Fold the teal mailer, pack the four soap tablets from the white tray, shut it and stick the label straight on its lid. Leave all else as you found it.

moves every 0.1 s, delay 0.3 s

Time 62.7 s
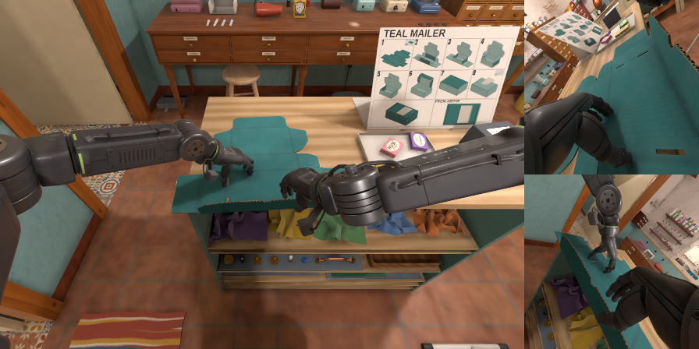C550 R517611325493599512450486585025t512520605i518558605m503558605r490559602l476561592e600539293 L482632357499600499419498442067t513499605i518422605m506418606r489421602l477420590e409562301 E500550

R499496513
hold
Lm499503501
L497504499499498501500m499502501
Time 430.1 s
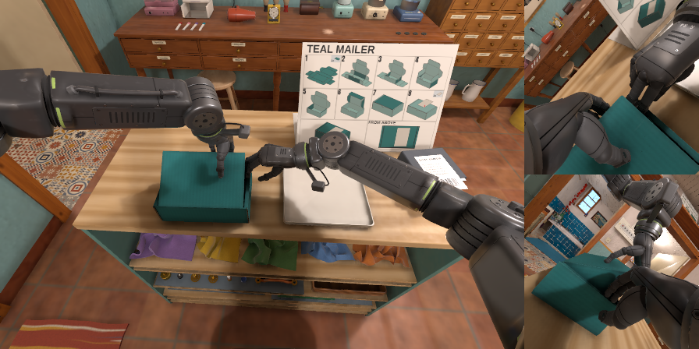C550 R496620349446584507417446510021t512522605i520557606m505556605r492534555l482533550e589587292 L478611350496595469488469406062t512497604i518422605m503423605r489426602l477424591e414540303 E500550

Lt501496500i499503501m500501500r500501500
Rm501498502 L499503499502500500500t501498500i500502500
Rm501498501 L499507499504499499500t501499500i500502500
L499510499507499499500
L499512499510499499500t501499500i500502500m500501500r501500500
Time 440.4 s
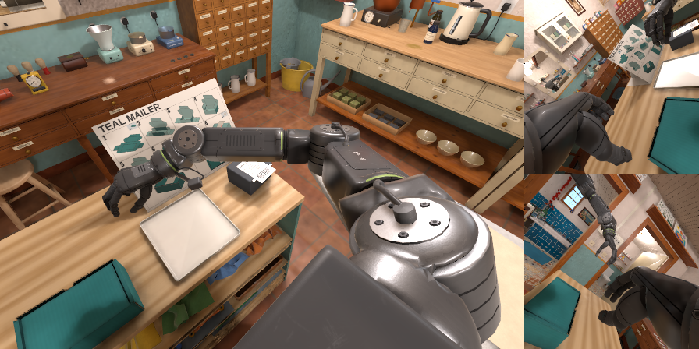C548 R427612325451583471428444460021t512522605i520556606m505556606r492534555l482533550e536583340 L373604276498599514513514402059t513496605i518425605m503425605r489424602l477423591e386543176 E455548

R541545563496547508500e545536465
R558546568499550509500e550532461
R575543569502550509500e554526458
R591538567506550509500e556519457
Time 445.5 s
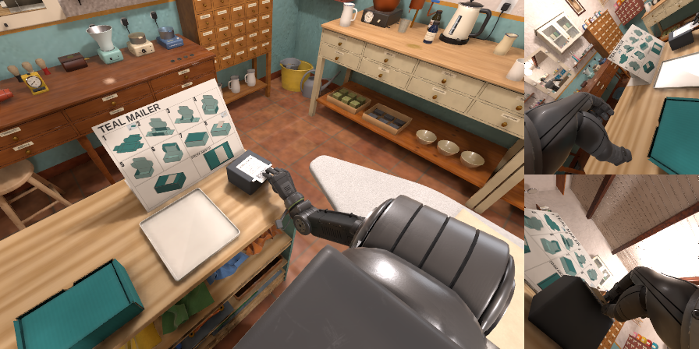C548 R505653386454535581471407523000t513532605i520544606m506543605r492534554l482533549e571611303 L373604277498599514513514402059t513496605i518425605m503425605r489424602l477423591e386543177 E455548

R501499499
R501495498
R502488498
R504478497
R506469495
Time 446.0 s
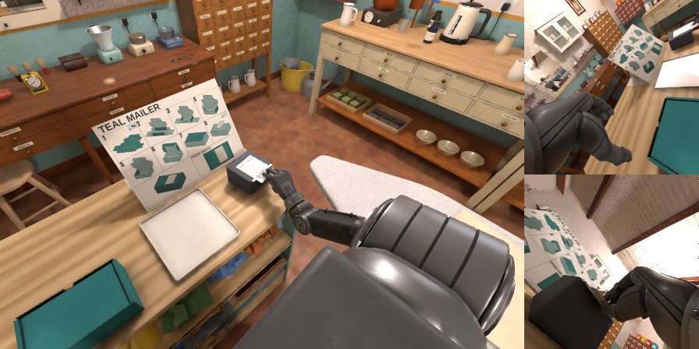C548 R505652386454535581471407524000t513532605i520544606m505544605r492535551l482534546e571611303 L373604277498599514513514402059t513496605i518425605m503425605r489424602l477423591e386543177 E455548

R508458493t499506498i500500499m500499499r500500499
R509451492t500504499i500502500m500498499e532476497
R509450492
R508454492
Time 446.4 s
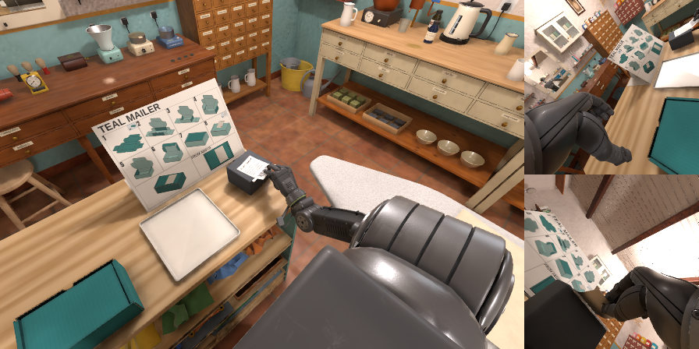C548 R506646385454536581470408524000t513533605i519542605m505544605r492535551l482534546e575609302 L373604276498599513513514402059t513496605i518425605m503425605r489424602l477423591e386543176 E455548

R506468493
hold
R502492497
R501496499
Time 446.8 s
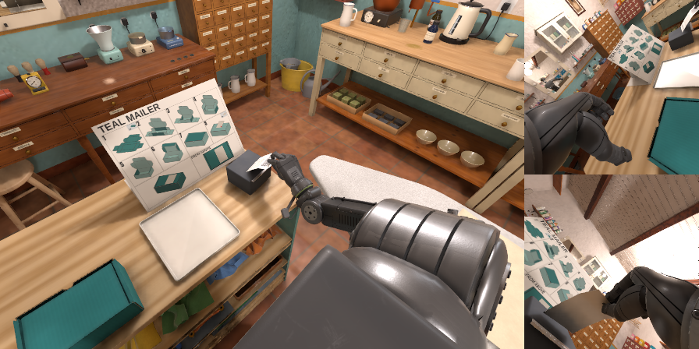C548 R509632383454536581470408524000t512533605i519542605m505544605r492535551l482534546e584601301 L373604277498599514513514402059t513496605i518425605m503425605r489424602l477423591e385543177 E455548

hold
hold
B500501500
B500507500
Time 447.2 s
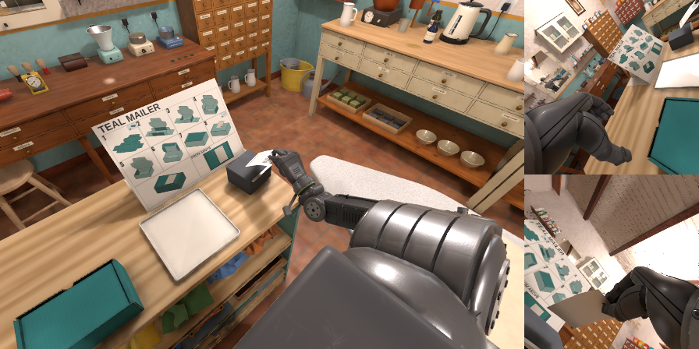C548 R509629382454536581470408524000t512533605i519542605m505544605r492535551l482534546e587599300 L373604277498599514513514402059t513496605i518425605m503425605r489424602l477423591e385543177 E455548

B499518500
B499531500
B499544500
B498554500
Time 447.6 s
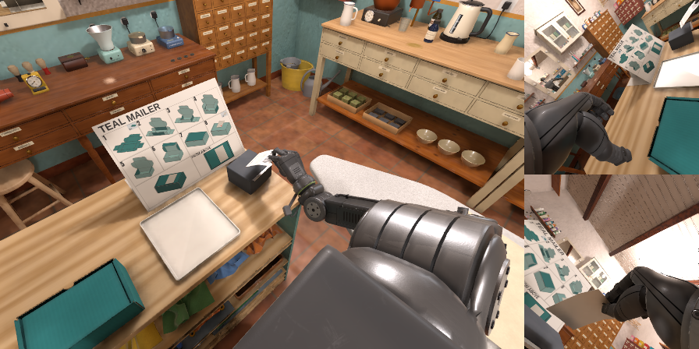C548 R509629382454536581471407524000t512533605i519542605m505544605r492535551l482534546e587599300 L373603276498599513513513402059t513496605i518425605m503425605r489424602l477423591e385543176 E455548

B498561500
Rt499504499i501502500m500497499 B498564500
B499565500
B498562500
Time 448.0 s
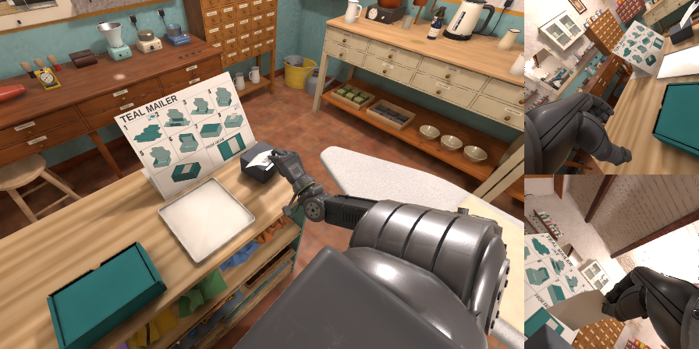C548 R509629382454536581470407524000t512533605i519542606m505544605r492535551l482534546e589599302 L373604276498599513513514402059t513496605i518425605m503425605r489424602l477423591e387543178 E455548

B498557500
B498549500
B499538500
B500525500
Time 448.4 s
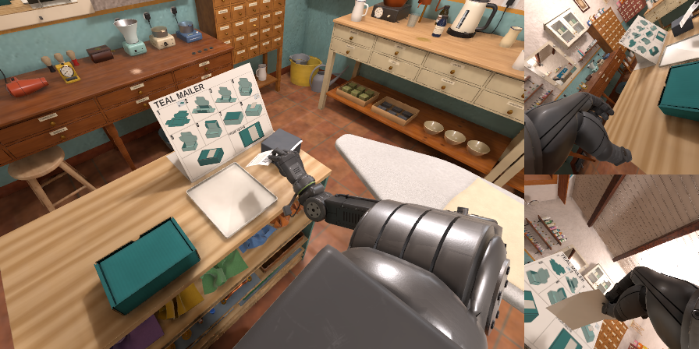C548 R509629383454536581470407524000t512533605i520542606m505543605r492535551l482534546e590599303 L373604277498599514513514402059t513496605i518425605m503425605r489424602l477423591e388543179 E455548

B500511500
hold
hold
hold
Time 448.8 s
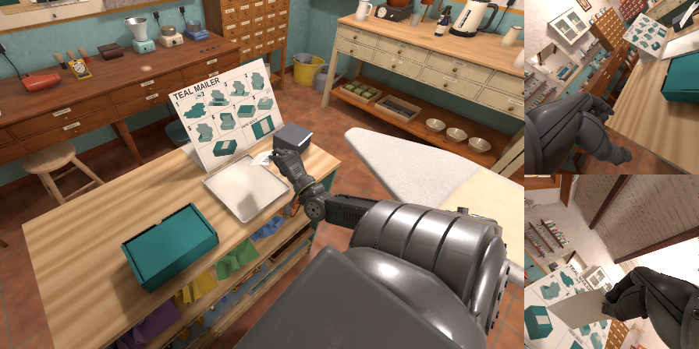C548 R510628383454535581470407523000t512533605i520542606m505543605r492535551l482534546e589599302 L374604277498599514513514402059t513496605i518425605m503425605r489424602l477423591e387543179 E455548

hold
hold
hold
hold
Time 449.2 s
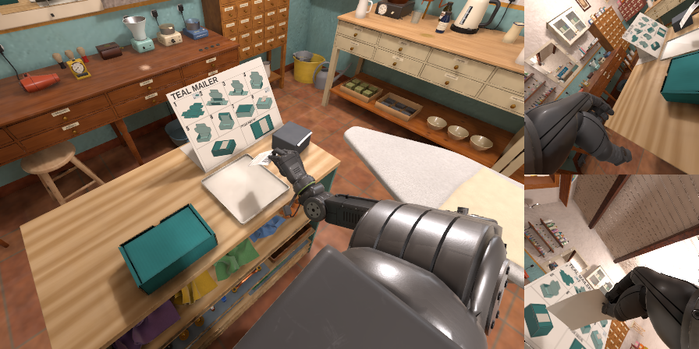C548 R509629382454536581471407524000t512533605i520542606m505543605r492535551l482534546e586599299 L373603276498599513513514402059t513496605i518425605m503425605r489424602l477423591e385543176 E455548

hold
hold
hold
hold
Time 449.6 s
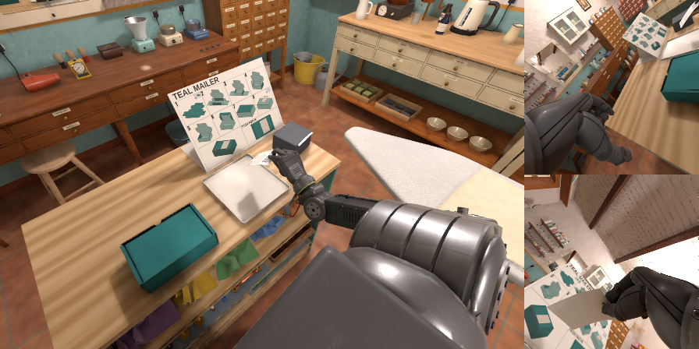C548 R509629382454536581470407524000t512533605i520542606m505543605r492535551l482534546e587599300 L373604277498599514513514402059t513496605i518425605m503425605r489424602l477423591e386543177 E455548

E501500
E516503
E545508
E579515
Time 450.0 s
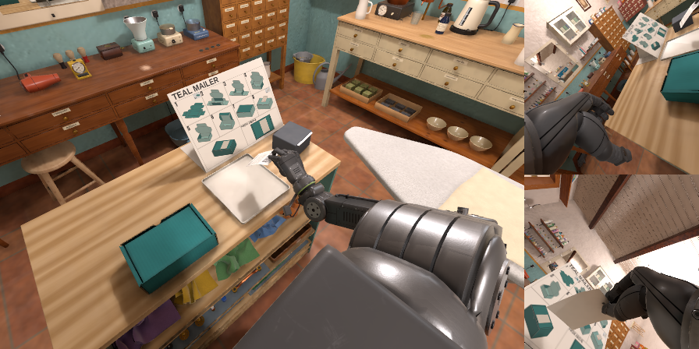C548 R509629382454536581470407524000t512533605i520542606m505543605r492535551l482534546e587599300 L373604277498599514513514402059t513496605i518425605m503425605r489424602l477423591e385543177 E455548

E606520
E616522
E606520
E576515
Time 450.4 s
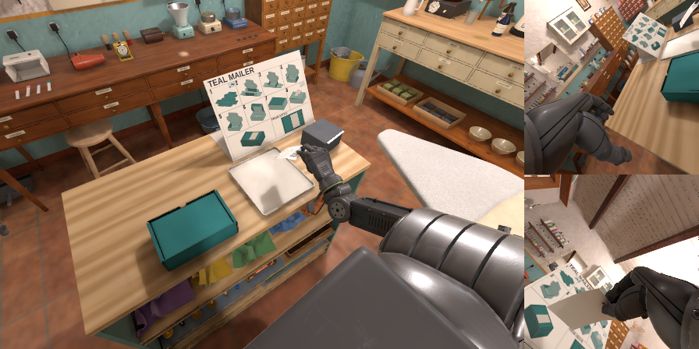C550 R538628378470536589475407529000t512533605i520543606m505543605r492535551l482534546e599598283 L384603300500599514494514401059t513496605i518425605m503425605r489424602l477423591e377542200 E466550

hold
hold
Rt500505498i500501500
hold
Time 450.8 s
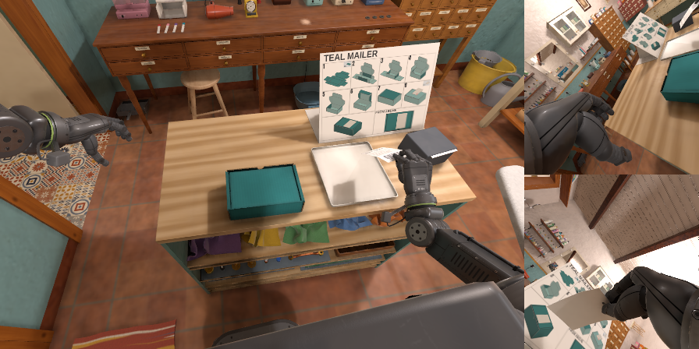C555 R592627354506536593488407536000t512533605i520543606m505543605r492535551l482534546e612597242 L420602340506599512457514411059t513496605i518425605m503425605r489424602l477423591e375540250 E488554

hold
hold
hold
Lt500501499i500499500
